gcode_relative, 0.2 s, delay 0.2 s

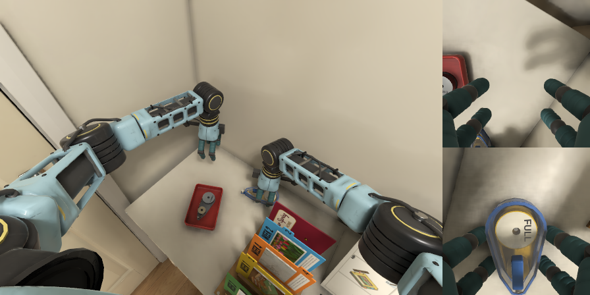R 513 20 22, -1 1 -100, -99 -12 1, 53, tips 19 -34 130, 19 34 131, -19 29 131, -19 -28 130. L 565 240 110, 0 0 -100, 99 15 0, 56, tips 18 36 131, 19 -36 131, -19 -36 131, -19 36 131. Base. Camera 127 29 676, 61 24 -75, 36 -93 0

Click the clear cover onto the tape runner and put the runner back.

T1 G91 G1 X-0.4 Y-0.2 Z0.4 A0.0 B0.0 C0.0 S38.1
T2 G91 G1 X-0.5 Y-0.1 Z0.3 A0.0 B0.0 C0.0 S56.1
